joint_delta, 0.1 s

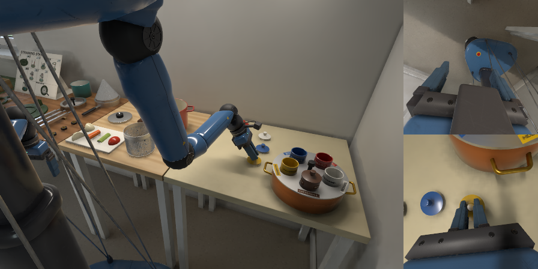R joints 31 11 86 -33 -87 -107, 413 -561 34, -15 -55 -82, -96 27 -1, 16. L joints 12 -32 138 0 -106 -12, 231 248 63, 0 0 -100, 0 -100 0, 94. Torso joints 677. Base. Camera -376 -369 627, 85 4 -53, 5 -100 1

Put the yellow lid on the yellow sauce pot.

R500500512500490494492 B500500500
